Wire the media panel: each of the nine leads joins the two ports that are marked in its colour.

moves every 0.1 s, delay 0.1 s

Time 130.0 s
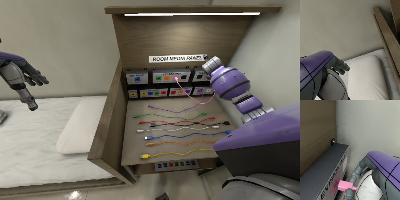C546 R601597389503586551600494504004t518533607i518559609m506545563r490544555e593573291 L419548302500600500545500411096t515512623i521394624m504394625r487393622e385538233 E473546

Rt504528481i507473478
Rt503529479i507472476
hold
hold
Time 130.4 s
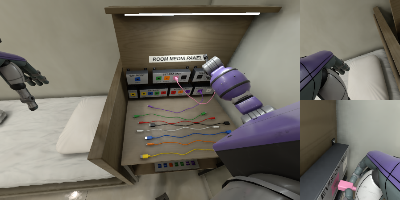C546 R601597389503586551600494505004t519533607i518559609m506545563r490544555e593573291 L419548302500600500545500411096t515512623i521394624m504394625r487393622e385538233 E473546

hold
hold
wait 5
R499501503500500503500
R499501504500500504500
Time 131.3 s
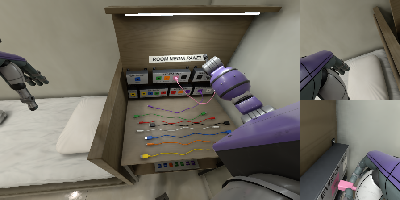C546 R601597389503586551600494505004t519533607i518559609m506545563r490544555e593573291 L419548302500600500545500411096t515512623i521394624m504394625r487393622e385538233 E473546

R501500505500500499500
R502500505501500492500
R500500505501500492500
R498500504500500497500
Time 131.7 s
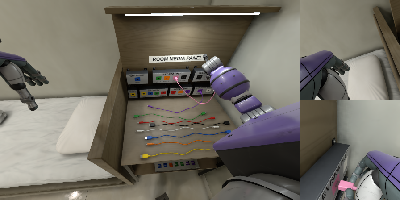C546 R601597390504586551600492505004t518534607i518560609m506545563r490544555e592573292 L419548302500600500545500411096t515512623i521394624m504394625r487393622e385538233 E473546

R499500503500500505500t505527481i507470475
R501500504500500510500e502495501
R501500504500500506500e502496502
R500499503500500499500
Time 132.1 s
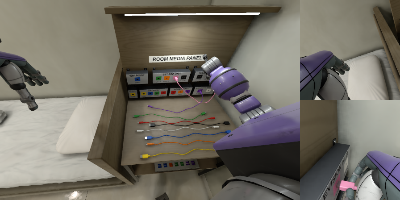C546 R601597390500586551600497504003t517534606i518560610m506545563r490544555e593572292 L419548302500600500545500411096t515512623i521394624m504394625r487393622e385538233 E473546

hold
R499500502500500498500
R499500502
hold
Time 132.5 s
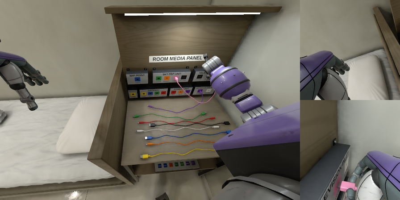C546 R601597390503586551600494504003t517534606i518560610m506545563r490544555e593572292 L419548302500600500545500411096t515512623i521394624m504394625r487393622e385538233 E473546

hold
hold
R498499502t507527480i508470473
Rt507528479i508469472
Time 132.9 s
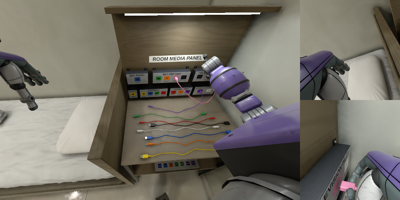C546 R601597390503586551600494504003t517534606i518560610m506545563r490544555e593572292 L419548302500600500545500411096t515512623i521394624m504394625r487393622e385538233 E473546

hold
R499500503
hold
hold
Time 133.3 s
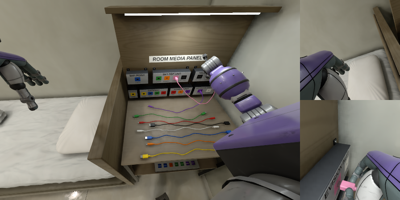C546 R600597390503586551600494504004t519534606i518560609m506545563r490544555e593572293 L419548302500600500545500411096t515512623i521394624m504394625r487393622e385538233 E473546

hold
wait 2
R500499504t504528480i508470473
R500499506
hold
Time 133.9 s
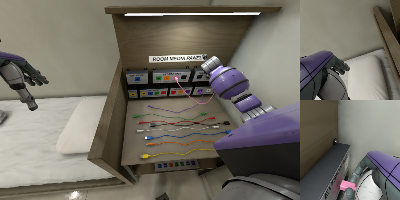C546 R600597390503586551600494504004t519534606i518560609m506545563r490544555e592572293 L419548302500600500545500411096t515512623i521394624m504394625r487393622e385538233 E473546

R499499507t505527481i508470474
R499499507
hold
R499501504
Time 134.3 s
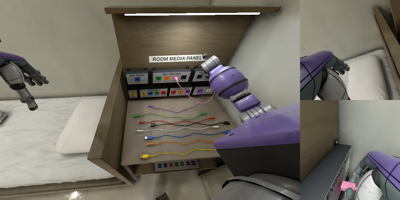C546 R600596391503586551600494504004t519534606i518560609m506545563r490544555e592572294 L419548302500600500545500411096t515512623i521394624m504394625r487393622e385538233 E473546

hold
Ri508471476
hold
hold
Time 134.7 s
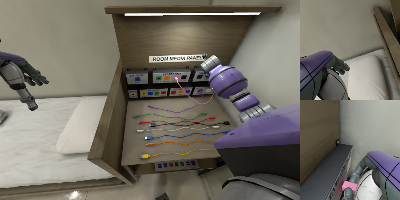C546 R600596391503586551600494504004t521534606i518560609m506545563r490544555e592572294 L419548302500600500545500411096t515512623i521394624m504394625r487393622e385538233 E473546

R501501503
R502501503
hold
R502501504
R502501505
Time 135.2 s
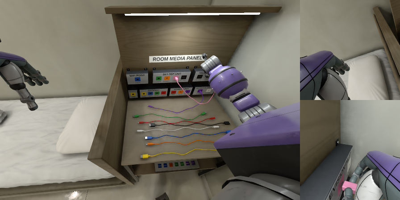C546 R600596392503586551600494505004t520534606i518560609m506545563r490544555e592572294 L419548302500600500545500411096t515512623i521394624m504394625r487393622e386538233 E473546

R501501506
hold
hold
hold
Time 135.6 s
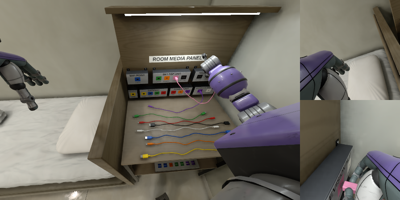C546 R600596392503586551600494504004t520534606i518560609m506545563r490544555e591572294 L419548302500600500545500411096t515512623i521394624m504394625r487393622e386538233 E473546

R501502506
R501502507
hold
R501501505
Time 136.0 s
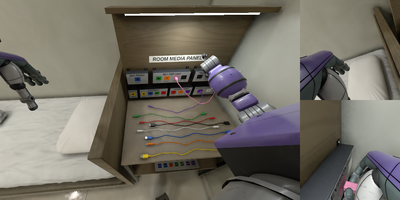C546 R600597393503586551600494505004t519534606i518560609m506545563r490544555e591572294 L419548302500600500545500411096t515512623i521394624m504394625r487393622e385538233 E473546

hold
hold
hold
hold
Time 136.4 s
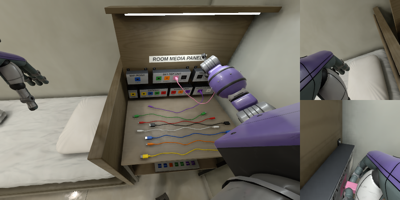C546 R600597393503586551600494505004t520534606i518560609m506545563r490544555e591572295 L419548302500600500545500411096t515512623i521394624m504394625r487393622e385538233 E473546

hold
hold
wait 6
Rt501517491i504482489
Rt500502499i500498499
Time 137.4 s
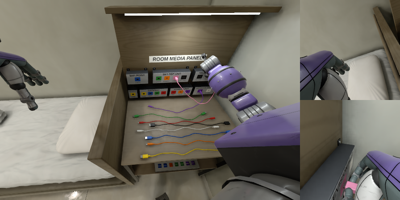C546 R600597393503586551600494505004t520534607i518560608m506545563r490544555e591572295 L419548302500600500545500411096t515512623i521394624m504394625r487393622e385538233 E473546

Rt500499500i500501500
Rt501498500i500502500
Rt501498500i500503500
Rt501497500i500503500
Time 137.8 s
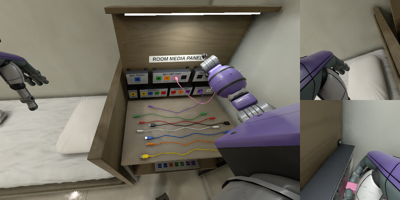C546 R600597393503586552600494505006t519532607i518561609m506545563r490544555e590572295 L419548302500600500545500411096t515512623i521394624m504394625r487393622e385538233 E473546

Rt499495501i499505500m500499504r500498503
Rt498497500i499503499m500498507r500497506
Rm500498508r500498507
Rt498501499m500500506r500498506
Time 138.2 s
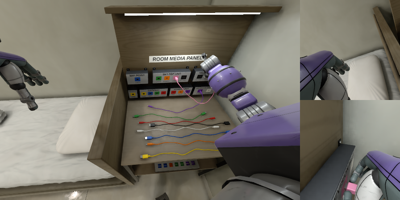C546 R600597393503586551600494504012t519527607i517565608m506544566r490542558e590572295 L419548302500600500545500411096t515512623i521394624m504394625r487393622e385538233 E473546

Rm500501504r500499505
Rm500501503
Rr500500502
hold
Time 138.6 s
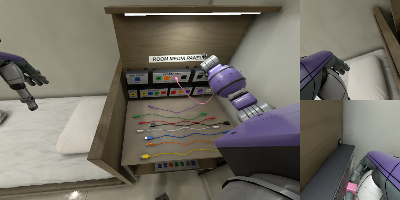C546 R600597393503586551600494504012t517528606i517566608m506544573r490540565e590572295 L419548302500600500545500411096t515512623i521394624m504394625r487393622e385538233 E473546

hold
hold
hold
hold
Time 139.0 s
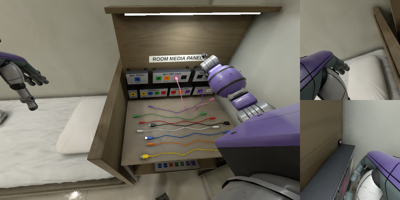C546 R600597393503586551600494504012t517528606i517566608m506544574r490540566e590572295 L419548302500600500545500411096t515512623i521394624m504394625r487393622e385538233 E473546

hold
hold
hold
hold
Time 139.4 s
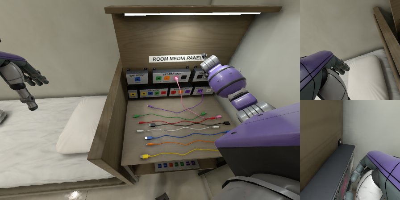C546 R600597393503586551600494504012t517528606i517566608m506544574r490540566e590572295 L419548302500600500545500411096t515512623i521394624m504394625r487393622e385538233 E473546

hold
hold
R500491494t500498500i500502500
R501483486499498499500t500497500
R506479475495493497500
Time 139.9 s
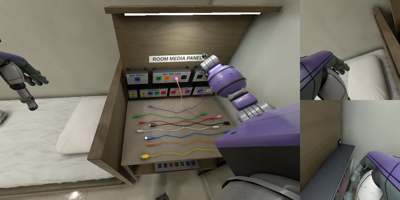C546 R600596392503586551600494504012t517528606i517566608m506544574r490540566e591572294 L419548302500600500545500411096t515512623i521394624m504394625r487393622e385538232 E473546

R510481467491488495500t500499500
R515484464490485494500
R518489466489484494500
R519493468489484494500
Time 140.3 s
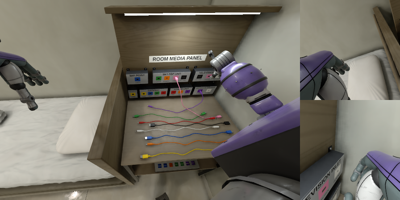C546 R604588380502590544598489519015t517526606i517568608m506544574r490540566e602567285 L419548302500600500545500411096t515512623i521394624m504394625r487393622e385538233 E473546

R519496471490484493500
R518500474490484493500
R517503476491484492500e509502472
R515506478491484492500
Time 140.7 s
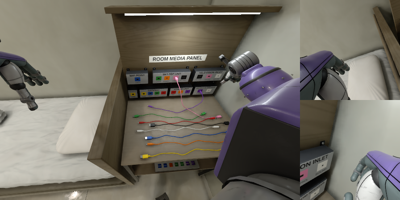C546 R612587366502596529588484546015t517526606i517568608m506544574r490540566e610567269 L419548302500600500545500411096t515512623i521394624m504394625r487393622e385538233 E473546

R514510478491484492500
R512512480492484492500
R510514481493484491500
R508516483493484491500
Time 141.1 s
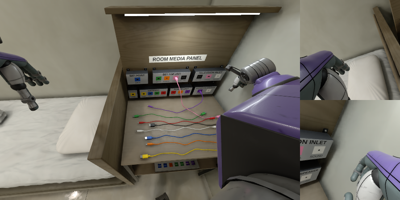C546 R617591358507598520575482564015t517526606i517568608m506544574r490540566e611568261 L419548302500600500545500411096t515512623i521394624m504394625r487393622e385538233 E473546

R507518483493484490500
R506519484493484489500
R505519485494485489500
R503520487494485489500
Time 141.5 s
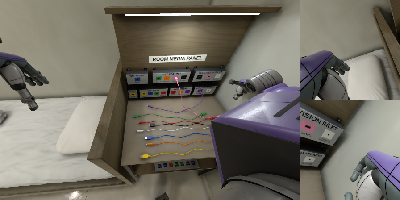C546 R621599350519597512552479583015t517526606i517568608m506544574r490540566e613569249 L419548302500600500545500411096t515512623i521394624m504394625r487393622e385538233 E473546

R502521488494486489500e504493483
R500524488494486488500
R499525489494486488500
R497528490494486487500
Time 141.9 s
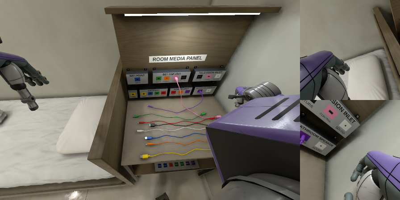C546 R622606346531595510534479592015t517526606i517568608m506544574r490540566e614567244 L419548302500600500545500411096t515512623i521394624m504394625r487393622e385538233 E473546

R495529491494486486500
R491530494495487486500
R488532496495488486500
R485536499494488486500
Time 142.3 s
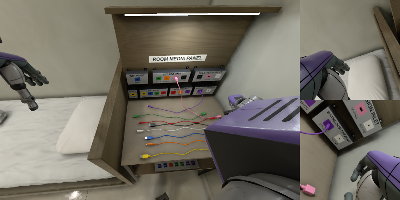C546 R621617342547588510511483598015t517526606i517568608m506544574r490540566e613567241 L419548302500600500545500411096t515512623i521394624m504394625r487393622e385538233 E473546

R484538500494488486500e496509512
R483538503494489487500e494511515
R484535503495491488500e492514515
R489527503497494492500
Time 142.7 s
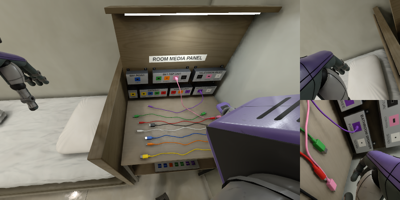C546 R615632342562578512492491599015t517526606i517568608m506544574r490540566e611571245 L419548302500600500545500411096t515512623i521394624m504394625r487393622e385538233 E473546

R494522501
R498511501
R499504500500499500500
hold
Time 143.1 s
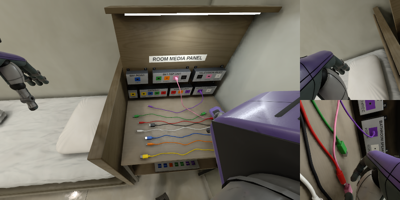C546 R612641343567573513486495599015t517526606i517568608m506544574r490540566e608576248 L419548302500600500545500411096t515512623i521394624m504394625r487393622e385538233 E473546

hold
R506499506
R512500511500499500500
R513504510
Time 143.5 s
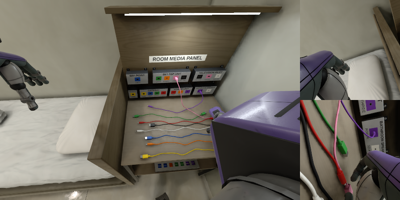C546 R613641344567573514486495599015t517526606i517568608m506544574r490540566e609575249 L419548302500600500545500411096t515512623i521394624m504394625r487393622e385538233 E473546

R509509505
R504511501
R501508500
R500505500
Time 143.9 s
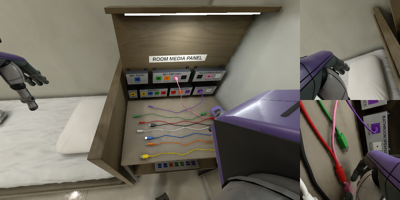C546 R617643347567573514485495599015t517526606i517568608m506544574r490540566e608576251 L419548302500600500545500411096t515512623i521394624m504394625r487393622e385538233 E473546

hold
hold
Rt501502501i500497500
Rt501505501i500495500
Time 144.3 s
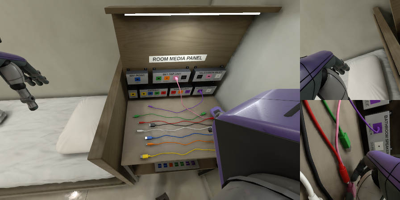C546 R617644347567573514485495599015t516526606i517568608m506544574r490540566e608577251 L419548302500600500545500411096t515512623i521394624m504394625r487393622e385538233 E473546

Rt501505500
Rt501504500i501495500
Ri500495500
Rt501502500i501495500
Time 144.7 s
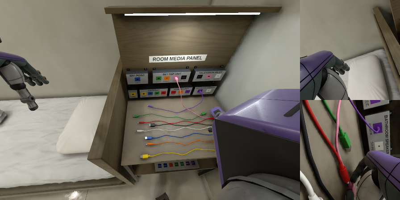C546 R617644347567573514485495599008t516530606i518562608m506544574r490540566e608577251 L419548302500600500545500411096t515512623i521394624m504394625r487393622e385538233 E473546

Rt501502500i501495500
Rt501501500i500499499
Rt501504498i501494497m500500499r500500499
Rt502510495i502489493m500500497r500500497
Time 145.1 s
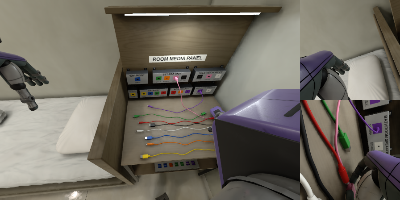C546 R617644347567573514485495599005t517532606i518559608m506544574r490540566e608577251 L419548302500600500545500411096t515512623i521394624m504394625r487393622e385538233 E473546

Rt502514493i503486491
Rm500500497r500500497
Rt502515493i503484491m500500497r500500497
Rm500500497
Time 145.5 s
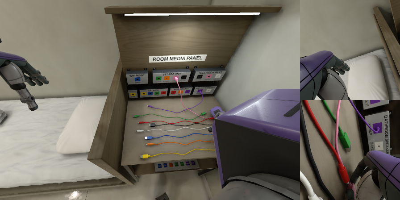C546 R617644347567573514485495599004t517533606i518560608m506544570r490540562e608577251 L419548302500600500545500411096t515512623i521394624m504394625r487393622e385538233 E473546

Rm500500497r500500497
R500502499
R500500499m500500497r500501497
R500492499
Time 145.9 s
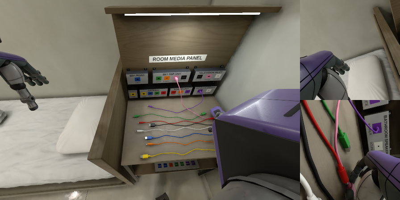C546 R617644347567573515485494599004t517533606i520559608m506544567r490540559e608577251 L419548302500600500545500411096t515512623i521394624m504394625r487393622e385538233 E473546

R499480499499499500500
R495465498499496499500t502510494i501488493m500500497r500501498
R489456496499494498500t502506497i500492496e518469495
R477456496499490497500i500491495m500501498r500501499e516469497
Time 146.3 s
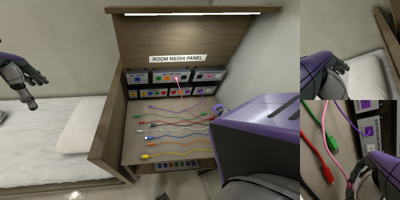C546 R615634346567573516481495598004t518533606i520559609m507544564r490542557e611571250 L419548302500600500545500411096t515512623i521394624m504394625r487393622e385538233 E473546

R465461497498487497500t501508495i500490494r500501499
R454471498497484496500t501510494i501488493
R448484500497484496500t501512493i502487492
R445493502497482496500t501511494i503488493e501491524
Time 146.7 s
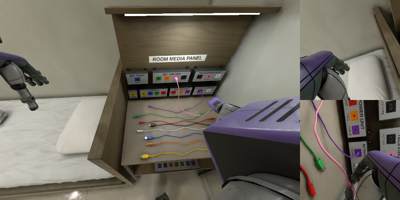C546 R597620345566570528460500592005t518533607i518559608m506545563r490543555e616561252 L419548302500600500545500411096t515512623i521394624m504394625r487393622e385538233 E473546

R446498504496482497500t500506497i502492496
R448501503495481497500t500508496i501491495
R450502503496481498500t501509495i500489494
R454503503496480498500t501511494i501488493
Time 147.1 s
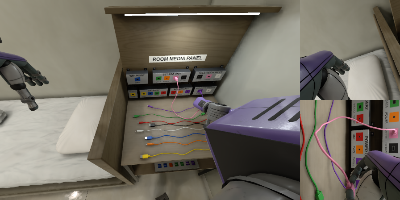C546 R576619347560569541438507578005t518533607i519559609m506545563r490543555e616557264 L419548302500600500545500411096t515512623i521394624m504394625r487393622e385538233 E473546

R456502503496480499500t501513493i502486492e495484533
R459501502495481500500t501514492i503485491e495482531
R460501501495481500500t501515491i502484490
R461499500496481500500
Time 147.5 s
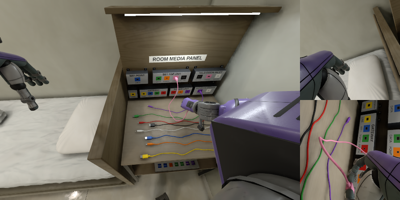C546 R558620348548571552419513557004t517533607i519559609m506545563r490543555e613551276 L419548302500600500545500411096t515512623i521394624m504394625r487393622e385538233 E473546

R462497499496481501500
R463495498496481502500
R464494498496480502500
R465493499496480502500
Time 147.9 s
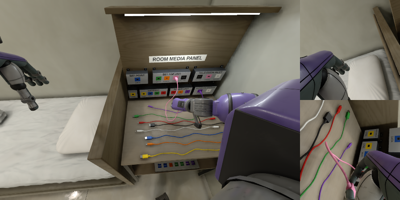C546 R542619348532574559407514533004t517533607i519559609m506545563r490543555e611551282 L419548302500600500545500411096t515512623i521394624m504394625r487393622e385538233 E473546

R464492499497480503500
R465493499497481503500
R465494500497481503500
R464494502497481504500
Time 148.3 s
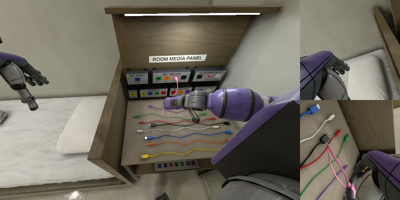C546 R526616348513577562401512505004t518533607i519559609m506545563r490543555e608554286 L419548302500600500545500411096t515512623i521394624m504394625r487393622e385538233 E473546

R462496504498480504500
R462499507499480504500
R461502510499480505500
R461506512499481505500
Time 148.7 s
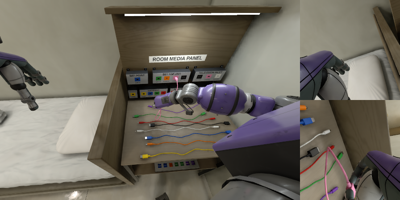C546 R512615350494579561402507481004t518533607i519559609m506545563r490543555e602559290 L419548302500600500545500411096t515512623i521394624m504394625r487393622e385538233 E473546

R460508515499480505500
R460512517500480504500
R458514519500480505500
R457520521501481505500
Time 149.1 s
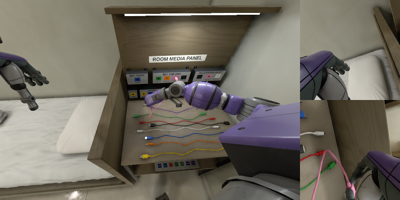C546 R493620357470578555412500452004t518533607i519559609m506545563r490543555e585571300 L419548302500600500545500411096t515512623i521394624m504394625r487393622e385538233 E473546

R459523523501481505500
R461530523502482504500t502513493i503485491
R467535522502484504500t501515491i503484489
R478538517502486503500
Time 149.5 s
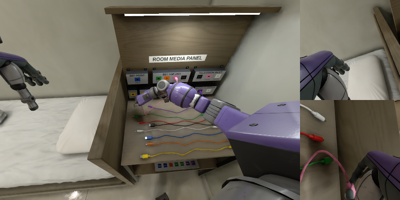C546 R476631366452575546427495432004t518533607i518559609m506545563r490543555e559580306 L419548302500600500545500411096t515512623i521394624m504394625r487393622e385538233 E473546

R487535511502489502500
R495528506501494501500
R499522503
R501513502t501513493i502486491
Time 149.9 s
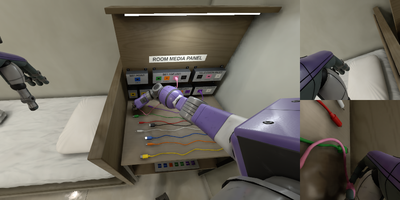C546 R472642368445573541435494424004t518533607i519559609m506545563r490543555e543579309 L419548302500600500545500411096t515512623i521394624m504394625r487393622e385538233 E473546

Rt501508496i502490494
Rt500506497i499492495
Rt501507496
Rt501506497
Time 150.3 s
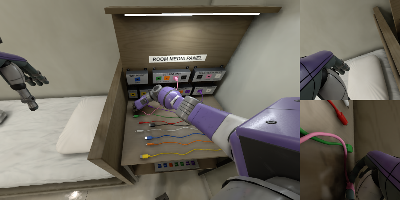C546 R472644369445573541435494424004t517533607i518559609m506545563r490543555e539579309 L419548302500600500545500411096t515512623i521394624m504394625r487393622e385538233 E473546

hold
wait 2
Rt500504498i501494497
Rt500501499i500499499
R500501500t500499500i500501500
